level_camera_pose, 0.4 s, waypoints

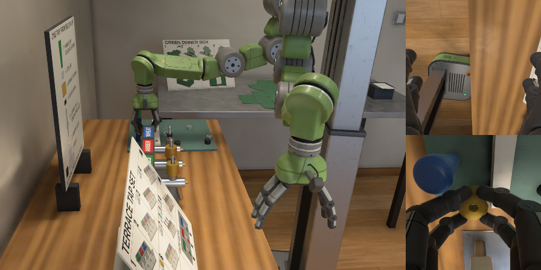R -191 573 1373, 0 100 0, 99 0 13, 4, tips 19 -8 144, 18 11 145, -18 15 146, -18 -16 146. L 204 460 673, 0 100 0, -100 0 -7, 126, tips 18 74 147, 18 -74 147, -18 -74 147, -18 74 147. Base. Camera 648, 2 39 92, 100 -4 0
R452643593500600500599500513004t500500500i500500500m500500500r500500500 L551615418500600500400500493126t500500500i500500500m500500500r500500500 B500500500

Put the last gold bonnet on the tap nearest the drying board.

R457629587500600500588500548000t499508496i500482491m500478490r500523489
